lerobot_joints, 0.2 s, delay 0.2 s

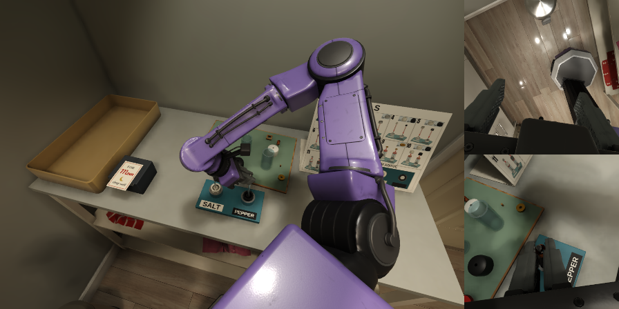R joints 127 50 37 128 -38 -126 46, 326 -330 163, -30 -60 -74, -89 45 0, 12. L joints 170 -17 -49 100 51 -104 -17, 363 434 458, 0 0 -100, 0 -100 0, 94. Torso joints 831. Base. Head -43 50. Camera 106 -53 683, 47 -45 -76, -69 -73 0
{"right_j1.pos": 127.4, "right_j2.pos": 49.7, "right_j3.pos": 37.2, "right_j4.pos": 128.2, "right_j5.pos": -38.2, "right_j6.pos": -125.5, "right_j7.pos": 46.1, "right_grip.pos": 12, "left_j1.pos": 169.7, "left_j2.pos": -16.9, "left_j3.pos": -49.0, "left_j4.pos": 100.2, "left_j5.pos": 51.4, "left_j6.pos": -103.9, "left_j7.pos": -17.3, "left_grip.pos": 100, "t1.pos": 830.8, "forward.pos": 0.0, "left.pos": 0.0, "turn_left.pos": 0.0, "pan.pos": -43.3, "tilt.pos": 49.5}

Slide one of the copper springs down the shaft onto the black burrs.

{"right_j1.pos": 111.4, "right_j2.pos": 47.9, "right_j3.pos": 39.4, "right_j4.pos": 122.9, "right_j5.pos": -52.4, "right_j6.pos": -117.3, "right_j7.pos": 45.2, "right_grip.pos": 2, "left_j1.pos": 169.8, "left_j2.pos": -16.9, "left_j3.pos": -49.0, "left_j4.pos": 100.3, "left_j5.pos": 51.4, "left_j6.pos": -103.9, "left_j7.pos": -17.3, "left_grip.pos": 100, "t1.pos": 830.6, "forward.pos": -0.1, "left.pos": 0.0, "turn_left.pos": 0.0, "pan.pos": -43.3, "tilt.pos": 49.5}
